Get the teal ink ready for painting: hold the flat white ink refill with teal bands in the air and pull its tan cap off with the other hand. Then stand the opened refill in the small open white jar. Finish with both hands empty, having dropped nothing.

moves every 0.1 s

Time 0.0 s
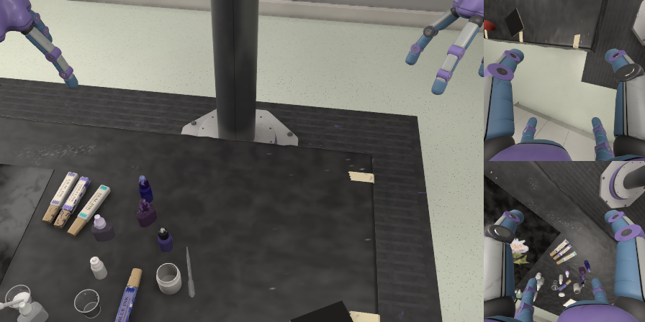C551 R392659436500600500597500476195t500390679i609500679m500609679r391500679 L606659431483592465430514570195t500610679i610500679m500390679r390500679

Rt500501500i499500500m500499500r501500500 Lt500499500i499500500m500501500r501500500
R500502498500500498500t500512500i488500500m500488500r512500500 L498500500499501500500t500488500i488500500m500512500r512500500
R499505495499500494500 L494499499498503501500i488500500m500512500r512500500
R497508491497501490500t500510499i489500499m500489499r511500499 L489499499497504502500t500490500i489500500m500511500r511500500
R496511489496502487500t500506499i490500499m500490499r510500499 L485498499495506502500t500494500i489500500m500511500r511500500
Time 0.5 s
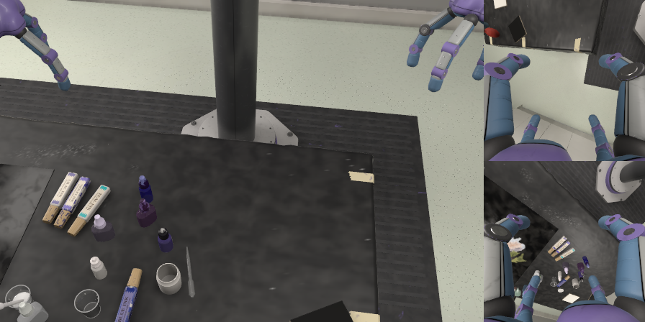C551 R392662433510599497596489475172t500404679i595500679m500595679r405500679 L602658431480591463433515573173t500597679i596500679m500404679r404500679

R496513487496502486500t500505500i489500500m500489500r511500500 L483497499494507503500t500495500i489500500m500511500r511500500
R497513485495502485500t500506500i488500500m500488500r512500500 L482498499494507503500t500495500i489500500m500511500r511500500
R497513485493502484500t500507500i487500500m500487500r513500500 L481498498494508503500t500493500i489500500m500511500r511500500
R497513485491503484500t500508500i488500500m500488500r512500500 L480497499494508503500t500492500i489500500m500511500r511500500
R498512484491504485500t500508500i488500500m500488500r512500500 L480497499494508503500t500492500i489500500m500511500r511500500
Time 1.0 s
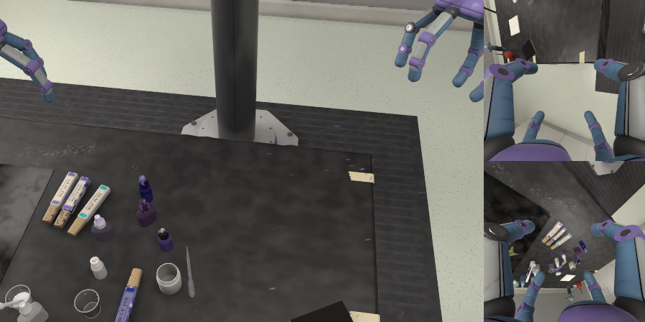C551 R391668426535593487589463475146t500413679i578500679m500578679r422500679 L593657430471585457442520579148t500587679i580500679m500420679r420500679

R500511484491504486500t500509500i488500500m500488500r512500500 L481498499494508503500t500491500i489500500m500511500r511500500
R501510485490504487500t500509500i488500500m500488500r512500500 L482498499494508504500t500491500i488500500m500512500r512500500
R502509485489505488500t500510500i488500500m500488500r512500500 L481497499494507504500t500491500i488500500m500512500r512500500
R504508484488506488500t500510500i488500500m500488500r512500500 L481497499494507503500t500491500i488500500m500512500r512500500
R506508484488507488500t500511500i488500500m500488500r512500500 L481498498494508503500t500491500i488500500m500512500r512500500
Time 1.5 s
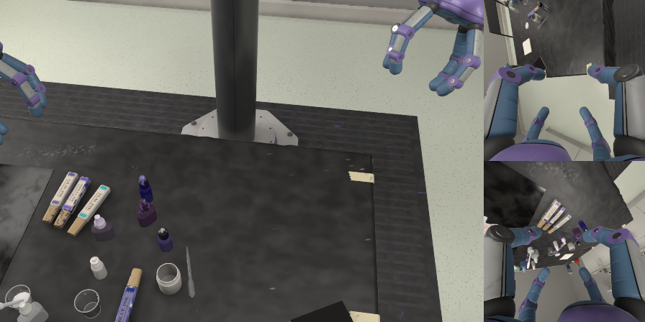C551 R393673417555576465574436477109t500430679i559500679m500559679r441500679 L581655429459578452453527584113t500572679i561500679m500439679r439500679

R506507485489508489500t500512500i488500500m500488500r512500500 L481498499494508503500t500489500i488500500m500512500r512500500
R506507487489509491500t500512500i488500500m500488500r512500500 L482498499494507503500t500488500i487500500m500513500r513500500
R506507488489510492500t500512500i488500500m500488500r512500500 L482498499494507503500t500488500i487500500m500513500r513500500
R506509490490511492500t500512500i488500500m500488500r512500500 L482497499494507503500t500487500i487500500m500513500r513500500
R507510491491513492500t500512500i488500500m500488500r512500500 L481497500494507503500t500487500i487500500m500513500r513500500
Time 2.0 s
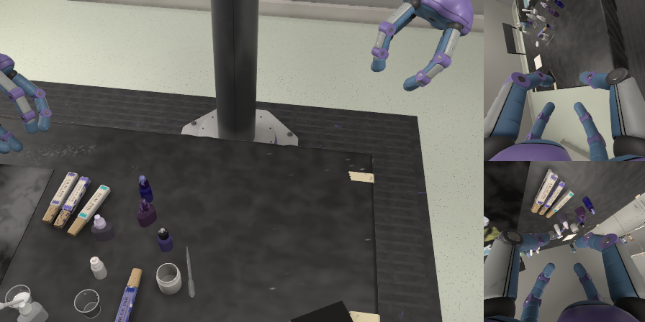C551 R396676409558558442558421479072t500449679i541500679m500541679r459500679 L571653428449570450463535586075t500552679i542500679m500458679r458500679

R507511493492514493500t500512500i495500500m500495500r505500500 L481498500494507504500t500487500i488500500m500512500r512500500
R507512495493514493500t500512500i495500500m500495500r505500500 L481498499494508504500t500487499i494500499m500506499r506500499
R507514497493515493500t500512500i496500500m500496500r504500500 L481497499493508503500t500487499i495500499m500505499r505500499
R508515498494516494500t500505498i488500496m500488496r512500496 L480497499493507503500t500497499i494500498m500506498r506500498
R508514499495516495500t500503500i498500500m500498500r502500500 L481498500493507503500t500490495i480500491m500520491r520500491
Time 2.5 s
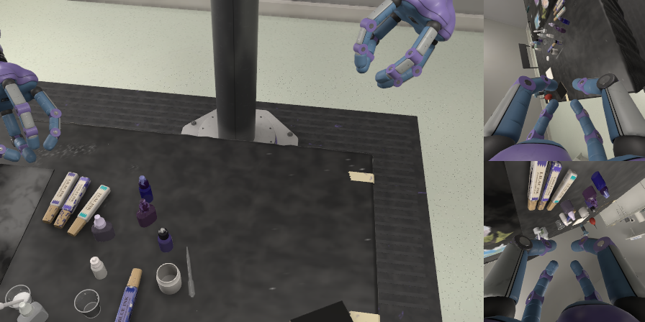C551 R399682407545543422542413476045t500465678i530500677m500530677r470500677 L560652428438560450473543586046t500536678i530500678m500470678r470500678

R508512498495516494500t500508497i489500495m500489495r511500495 L482498500494507503500t500498499i498500499m500502499r502500499
R508510496494516495500t500519492i478500488m500478488r523500488 L483498499495506503500t500487496i486500493m500514493r514500493
R508508494494516495500t500501500i499500500m500499500r501500500 L486498499495505503500t500503503i510500505m500490505r490500505
R507507492495516496500t500493504i512500506m500512506r488500506 L490499500496504502500t500503503i507500504m500493504r492500504
R507505490496516496500r483500508 L494499500t500504503i512500505m500488505r488500505
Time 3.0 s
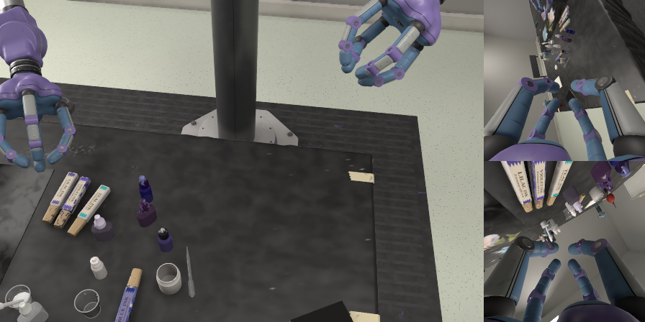C551 R401687403523532408527407474039t500469678i527500677m500527677r473500677 L552651428431553451479550584041t500532678i528500678m500472678r472500678

R506504488497516497500 Lt500500501r495500502
R505504486498517497500 Li503500501m500497501
R505504485500518497500i501500500m500501500
R505504484503517498500
R506506484506516499500
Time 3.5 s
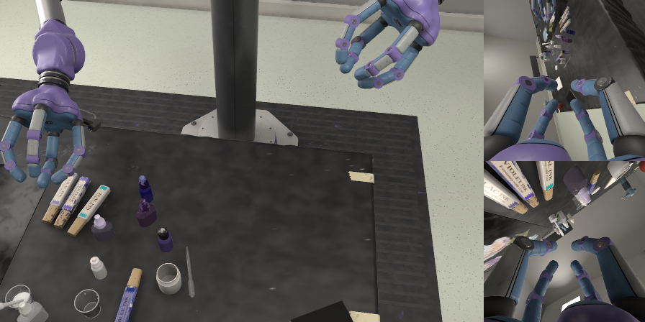C551 R403689395496532405513406467046t500467679i533500679m500533679r468500679 L552651428431553451479550584044t500532679i532500679m500468679r469500679

R506509485509514500500
R508510486513511500500
R508511488515508500500
R509512490516505500500
R510512493517502500500
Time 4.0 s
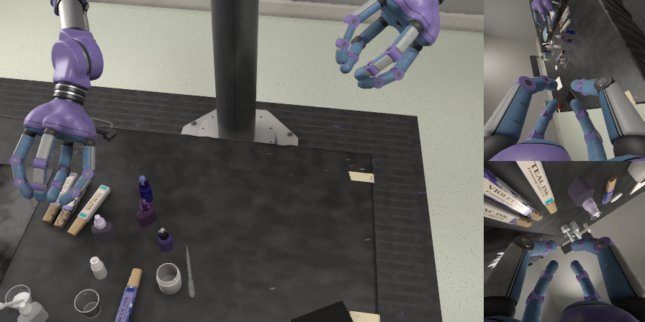C551 R407696389482554418507418444046t500467679i533500679m500533679r468500679 L552651428431553451479550584044t500532679i532500679m500468679r469500679

R510511495518499500500
R510510496518497500500
R509509497517495501500
R509508498516494500500
R508506499516493500500
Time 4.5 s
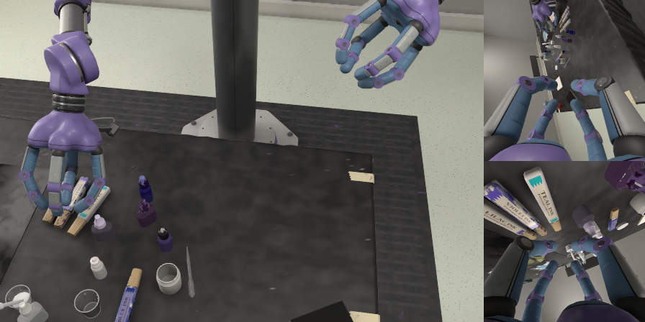C551 R412702388488577437513438422046t500467679i533500679m500533679r468500679 L552651428431553451479550584044t500532679i532500679m500468679r469500679

R506505499516492500500
R505505499516492499500
R503505498515492499500
R501505498515492499500
R500506499516492499500
